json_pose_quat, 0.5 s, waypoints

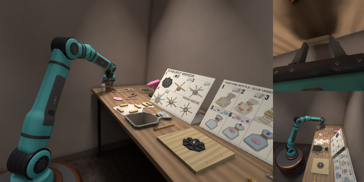R 766 556 35, 16 47 -87, -95 32 0, 59. Base. Camera 68 -783 408, 60 76 -27, 79 -61 6
{"arm": {"position": [0.766, 0.556, 0.035], "rotation": [0.208, -0.564, 0.785, 0.151], "gripper": 0.059}, "base": [0.000, 0.000, 0.000]}

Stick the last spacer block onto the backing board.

{"arm": {"position": [0.815, 0.389, 0.098], "rotation": [0.238, -0.368, 0.894, 0.099], "gripper": 0.049}}
